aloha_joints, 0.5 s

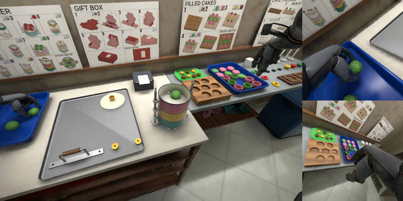R joints 67 114 -56 97 -91 70 -142, 521 -472 261, 0 -1 -100, 86 -51 0, 42, tips 17 18 124, 26 76 125, 6 76 125, -13 40 67. L joints 56 77 -65 58 119 -48 -20, 644 541 21, -3 -19 -98, -100 9 2, 27, tips 17 -16 123, 26 -76 125, 6 -44 75, -13 -40 66. Torso joints 571. Base. Head -7 43. Camera 132 -10 511, 72 -9 -69, -12 -99 0
[0.976, 1.351, -1.128, 1.015, 2.075, -0.829, -0.349, 0.28, 0.017, -0.016, 0.123, 0.026, -0.076, 0.125, 0.006, -0.044, 0.075, -0.013, -0.040, 0.066, 1.173, 1.982, -0.979, 1.696, -1.586, 1.215, -2.487, 0.44, 0.017, 0.018, 0.124, 0.026, 0.076, 0.125, 0.006, 0.076, 0.125, -0.013, 0.040, 0.067, 0.571, 0.000, 0.000, 0.000, -0.122, 0.759]

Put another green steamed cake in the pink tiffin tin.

[1.015, 1.410, -1.114, 1.074, 2.051, -0.877, -0.294, 0.11, 0.018, -0.022, 0.123, 0.026, -0.070, 0.125, 0.006, -0.044, 0.070, -0.013, -0.040, 0.062, 1.172, 1.986, -0.980, 1.697, -1.583, 1.212, -2.488, 0.43, 0.017, 0.017, 0.124, 0.026, 0.076, 0.124, 0.006, 0.076, 0.124, -0.013, 0.040, 0.067, 0.571, 0.000, 0.000, 0.000, -0.121, 0.759]
